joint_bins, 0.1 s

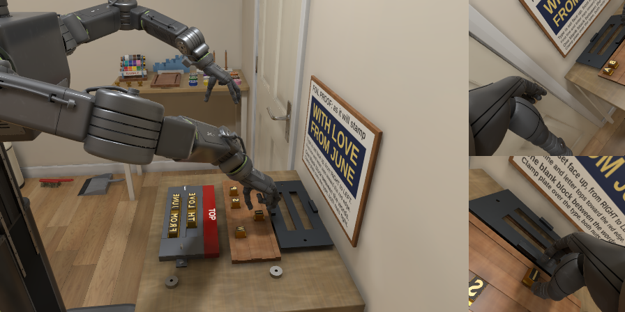R joints 84 27 -116 88 42 -52 88, 596 -103 58, 0 0 -100, 100 -2 0, 32, tips 13 17 105, 20 62 105, 5 62 105, -8 34 55, -18 33 50. L joints 113 66 -122 113 70 -45 42, 529 264 213, 0 0 -100, -97 26 0, 81, tips 13 10 103, 18 -89 104, 3 -90 105, -11 -90 102, -24 -88 86. Torso joints 855. Base. Camera 462 -766 555, 9 88 -47, 99 -11 0

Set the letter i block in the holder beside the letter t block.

126 127 128 126 127 130 128 97 128 131 128 128 126 128 128 126 128 128 128 128 128 128 128 128 128 128 128 128 128 128 255 128 128 128 128 128 128 128 128 128 128 128 128 128 128 128 128 128 128 128
